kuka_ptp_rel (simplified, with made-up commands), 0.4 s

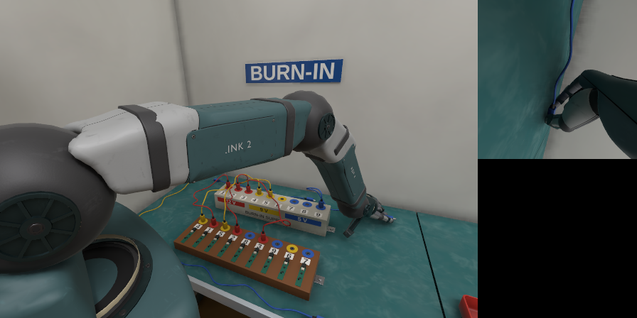R joints 7 85 60 -29 -68, 823 -119 11, 54 -63 -56, 76 65 0, 6, tips 14 32 124, 15 63 126, 6 43 74. Torso joints 734. Base. Camera 62 -236 508, 64 66 -39, 70 -71 -6

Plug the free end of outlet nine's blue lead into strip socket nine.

GRIP(0.0)
SET_thumb({thumb_x -0.3, thumb_y 3.9, thumb_z 0.1})
SET_index({index_x 0.5, index_y -5.5, index_z -0.3})
